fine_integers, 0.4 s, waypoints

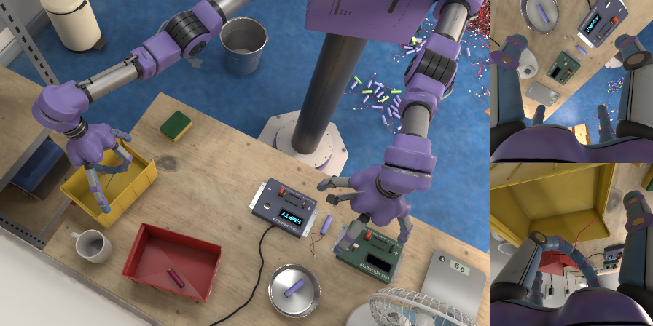R 674 -642 162, 17 39 -91, -14 92 37, 0, tips 0 -9 163, 122 0 175, 0 9 162, -121 0 175. L 738 6 325, 0 0 -100, -44 -90 0, 195, tips 0 110 179, 110 0 179, 0 -110 179, -110 0 179. Camera 1073 -272 1261, -40 -2 -91, -15 99 5
67377,-64185,16164,-1544,28863,5703,0,0,-870,16260,12150,-1,17454,10,889,16221,-12130,24,17451,73754,592,32499,-30580,7152,-26,19540,0,10978,17881,10986,1,17877,-2,-10986,17877,-10986,1,17877

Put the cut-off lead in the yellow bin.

67903,-64673,11412,-1153,28845,5489,50,0,-597,16032,12145,0,17459,61,411,15853,-12098,23,17467,73756,609,32479,-30584,7157,-6,19540,0,10979,17881,10987,1,17877,-2,-10987,17877,-10987,1,17877
